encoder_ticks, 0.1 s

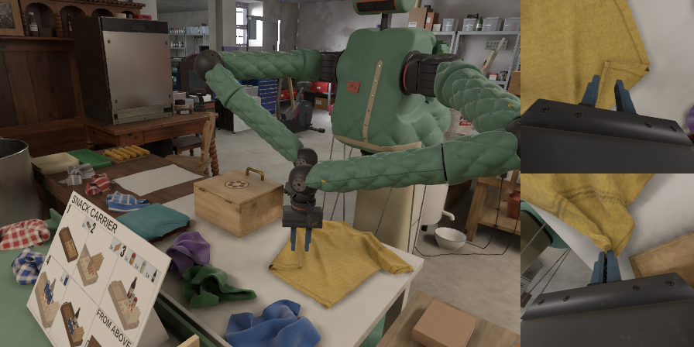R joints 94 17 -132 126 -110 62 -150, 458 -21 38, -2 -14 -99, 99 -12 0, 3. L joints 78 48 -104 112 73 -72 116, 669 202 69, 0 0 -100, 75 -66 0, 28. Torso joints 786. Camera 1325 798 616, -60 -72 -35, -77 63 2
3114,2236,543,3483,800,2759,345,3,2936,2598,865,3325,2878,1229,3369,28,786

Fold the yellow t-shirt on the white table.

3113,2235,542,3481,799,2758,345,2,2921,2594,855,3307,2863,1248,3362,28,788
